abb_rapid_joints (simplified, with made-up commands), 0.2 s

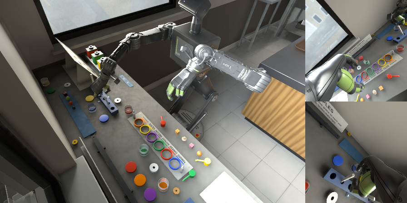R joints 93 2 -91 41 70 -75 35, 671 -60 150, -17 -18 -97, 98 4 -18, 14, tips 17 27 106, 17 68 108, 6 43 74, -10 40 66, -21 39 59. L joints 140 72 -106 113 93 -86 40, 425 329 347, -1 0 -100, -100 0 1, 58, tips 15 -11 124, 24 -83 125, 7 -83 125, -10 -40 66, -22 -39 60. Torso joints 457. Base. Camera 872 785 962, -38 -57 -73, -83 55 1
T_ROB_R: MoveAbsJ [93.3,2.2,-91.4,40.6,69.9,-75.0,34.6], v10, fine, tool0;
T_ROB_R: g_MoveTo 13.9;
T_ROB_R: Set_thumb [17.4,26.6,106.2];
T_ROB_R: Set_index [17.1,67.6,108.2];
T_ROB_R: Set_middle [6.3,43.4,74.0];
T_ROB_R: Set_ring [-9.8,40.0,66.0];
T_ROB_R: Set_little [-21.0,39.1,59.2];
T_ROB_L: MoveAbsJ [140.3,72.2,-105.7,113.2,92.7,-86.1,40.1], v10, fine, tool0;
T_ROB_L: g_MoveTo 57.6;
T_ROB_L: Set_thumb [14.7,-10.6,124.3];
T_ROB_L: Set_index [24.1,-83.2,125.2];
T_ROB_L: Set_middle [6.7,-83.1,125.3];
T_ROB_L: Set_ring [-9.7,-40.1,65.8];
T_ROB_L: Set_little [-21.6,-38.8,59.6];
Set_torso [456.8];
Set_base [0.0,0.0,0.0];

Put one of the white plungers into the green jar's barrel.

T_ROB_R: MoveAbsJ [93.0,2.2,-91.4,40.5,70.0,-74.9,34.5], v20, fine, tool0;
T_ROB_R: g_MoveTo 14.3;
T_ROB_R: Set_thumb [17.3,26.4,106.5];
T_ROB_R: Set_index [16.9,67.7,108.1];
T_ROB_R: Set_middle [6.3,43.5,73.7];
T_ROB_R: Set_ring [-9.9,40.0,65.8];
T_ROB_R: Set_little [-21.5,39.1,59.0];
T_ROB_L: g_MoveTo 57.8;
T_ROB_L: Set_thumb [14.8,-11.2,124.5];
T_ROB_L: Set_index [24.1,-83.4,125.2];
T_ROB_L: Set_middle [6.6,-82.5,125.3];
T_ROB_L: Set_ring [-9.8,-40.0,65.8];
T_ROB_L: Set_little [-21.4,-38.8,59.6];
Set_base [0.2,-0.1,0.0];
